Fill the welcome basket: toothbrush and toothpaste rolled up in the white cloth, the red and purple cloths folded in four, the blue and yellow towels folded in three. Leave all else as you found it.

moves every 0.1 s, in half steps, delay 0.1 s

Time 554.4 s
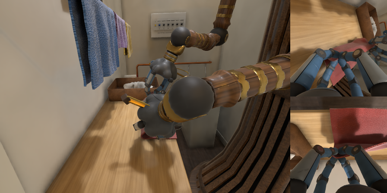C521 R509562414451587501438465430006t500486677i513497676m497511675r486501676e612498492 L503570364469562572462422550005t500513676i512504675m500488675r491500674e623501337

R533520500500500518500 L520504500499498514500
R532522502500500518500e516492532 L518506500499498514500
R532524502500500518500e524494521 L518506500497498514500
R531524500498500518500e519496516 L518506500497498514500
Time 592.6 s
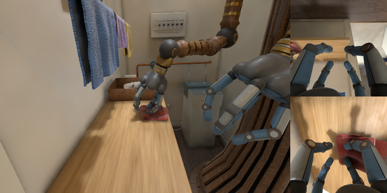C521 R498575408460591501564529429054t500462679i536499678m499536678r462500679e612501465 L546549324447585500559537429056t500538679i538500679m500462679r462500679e663454267

R530500502
R532500502i503502501m502504502
R532500502
R530500502i503502501
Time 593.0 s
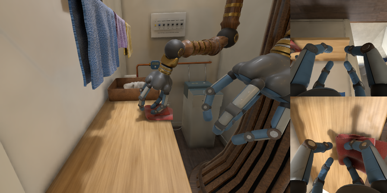C521 R504575408459591501564529429055t500462679i536500678m499537679r462500679e615501470 L546549324447585500559537429056t500538679i538500679m500462679r462500679e663454267

R530502502m502504501
R528502502i503501501
R528500502i504501501
R530500502
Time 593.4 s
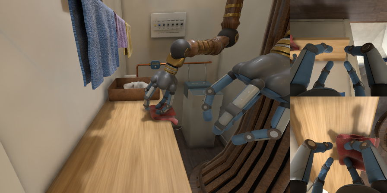C521 R509575408459591501564529429056t500462679i537500679m500537679r462500679e618501473 L546549324447585500559537429056t500538679i538500679m500462679r462500679e663454267

R530502502
R526502501
R522502502e503498517
R516502503
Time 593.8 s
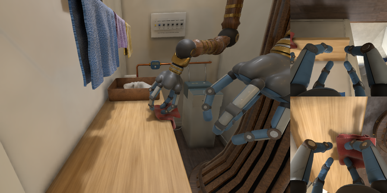C521 R515575408459591501564529429056t500462679i538500679m500537679r462500679e620501477 L546549324447585500559537429056t500538679i538500679m500462679r462500679e663454267

R510502502
Rm501504501
hold
hold
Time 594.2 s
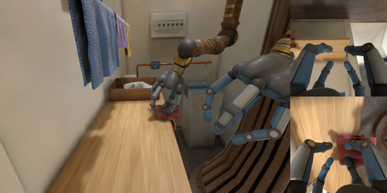C521 R516575408460591501564529429056t500462679i538500679m500537679r462500679e620501478 L546549324447585500559537429056t500538679i538500679m500462679r462500679e663454267

hold
Ri503501502
hold
hold
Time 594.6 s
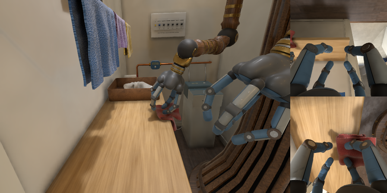C521 R516575408460591501564529429056t500462679i538500679m500538679r462500679e620501478 L546549324447585500559537429056t500538679i538500679m500462679r462500679e663454267

hold
hold
Ri504501501
hold
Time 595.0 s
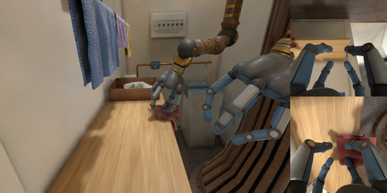C521 R516575408460591501564529429056t500462679i538500679m500538679r462500679e620501478 L546549324447585500559537429056t500538679i538500679m500462679r462500679e663454267

hold
Rm501505502
hold
Ri504501501
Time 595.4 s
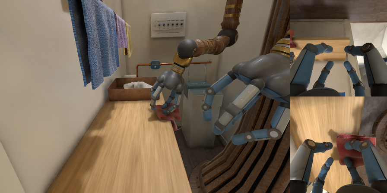C521 R516575407460591501564529429056t500462679i538500679m500538679r462500679e620501478 L546549324447585500559537429056t500538679i538500679m500462679r462500679e663454267

Ri504501501
Ri504501501
Ri504501501
Ri503501501
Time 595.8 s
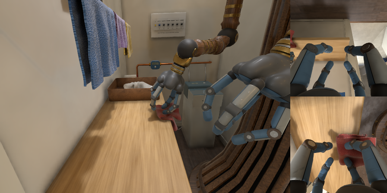C521 R515575408460591501564529429056t500462679i538500679m500538679r462500679e620501478 L546549324447585500559537429056t500538679i538500679m500462679r462500679e663454267

Ri503501500
hold
hold
Rm500504502
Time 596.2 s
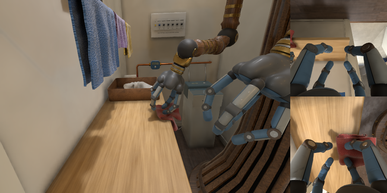C521 R515575408460591501564529429056t500462679i538500678m500538679r462500679e620501478 L546549324447585500559537429056t500538679i538500679m500462679r462500679e663454267

Rm500504501
hold
hold
Ri503501502
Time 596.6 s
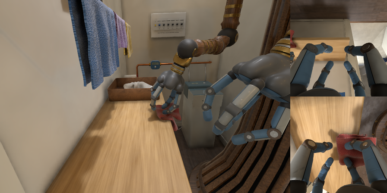C521 R516575408460591501564529429056t500462679i538500678m500538679r462500679e620501478 L546549324447585500559537429056t500538679i538500679m500462679r462500679e663454267

hold
hold
hold
hold
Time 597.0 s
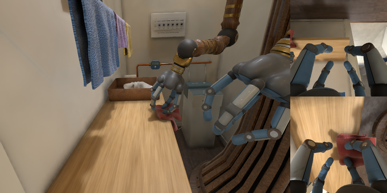C521 R516575408460591501564529429056t500462679i538500679m500538679r462500679e620501478 L546549324447585500559537429056t500538679i538500679m500462679r462500679e663454267

Rm500504502
hold
hold
Ri503500501
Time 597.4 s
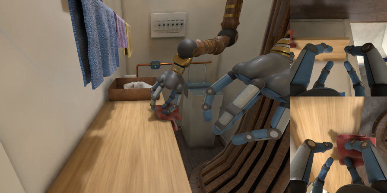C521 R516575408460591501564529429056t500462679i538500679m500538679r462500679e620501478 L546549324447585500559537429056t500538679i538500679m500462679r462500679e663454267

hold
hold
hold
hold
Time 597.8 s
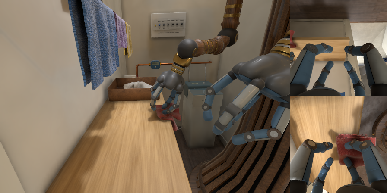C521 R516575408460591501564529429056t500462679i538500679m500538679r462500679e620501478 L546549324447585500559537429056t500538679i538500679m500462679r462500679e663454267

Rm500504501
hold
hold
hold
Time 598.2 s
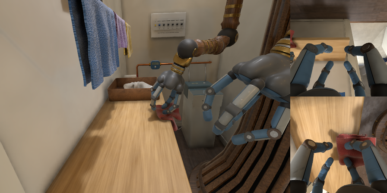C521 R516575407460591501564529429056t500462679i538500679m500537679r462500679e620501478 L546549324447585500559537429056t500538679i538500679m500462679r462500679e663454267

hold
hold
hold
R497500504
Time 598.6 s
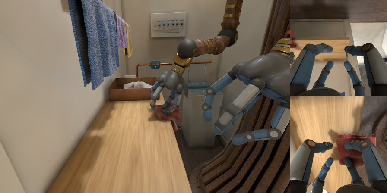C521 R516575407460591501564529429056t500462679i538500679m500537679r462500679e620501478 L546549324447585500559537429056t500538679i538500679m500462679r462500679e663454267

R493500503
R489502502i503500501m500504501
R485502503
R481502502
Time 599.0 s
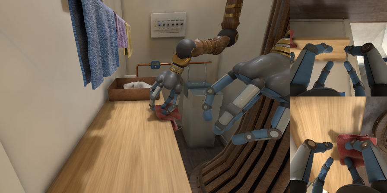C521 R513575408460592501564529429058t500462679i539501679m501539679r462500679e619501476 L547549324447585500559537429056t500538679i538500679m500462679r462500679e663454267

R479502502
R481502502m499502501
R485502503
R487502504i502498501
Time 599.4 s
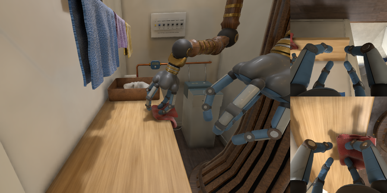C521 R509575408460592501564529429058t500462679i539501679m501539679r462500679e617501473 L546549324447585500559537429056t500538679i538500679m500462679r462500679e663454267

R489502504
Ri502498500m498501501
hold
hold
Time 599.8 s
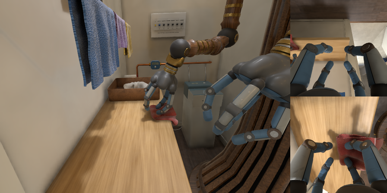C521 R508575408460592501564529429056t500462679i538500678m500538679r462500679e617501473 L546549324447585500559537429056t500538679i538500679m500462679r462500679e663454267

Ri502499501
hold
hold
hold
